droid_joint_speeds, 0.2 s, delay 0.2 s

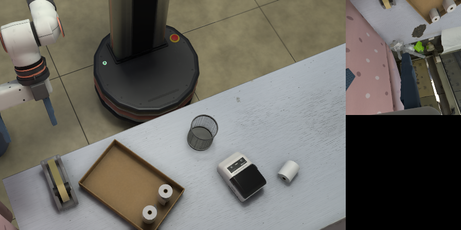R joints 20 63 83 65 -72 -7, 500 -516 336, 57 -1 -82, 0 100 0, 96. Torso joints 885. Camera 968 -531 1325, -34 26 -91, 43 90 10

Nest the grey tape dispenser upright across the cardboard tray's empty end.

[-0.01, 0.04, 0.04, 0.03, -0.01, 0.03, 0.00, -0.096]
